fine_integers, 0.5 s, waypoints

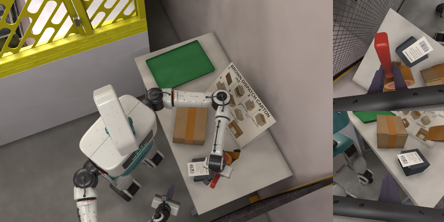R 344 -5 135, -23 68 -70, 95 32 0, 0. L 496 189 226, 18 15 -97, -96 -19 -20, 22. Base. Camera 456 -172 1664, -24 30 -92, 79 61 -1
34359,-479,13550,-14126,-19699,-6026,0,49623,18928,22601,-22548,18362,-599,2181,0,0,0

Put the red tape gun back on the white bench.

34352,-503,13559,-14136,-19696,-6051,19,59328,29537,12208,-16751,20301,3879,1192,-27,-1,0
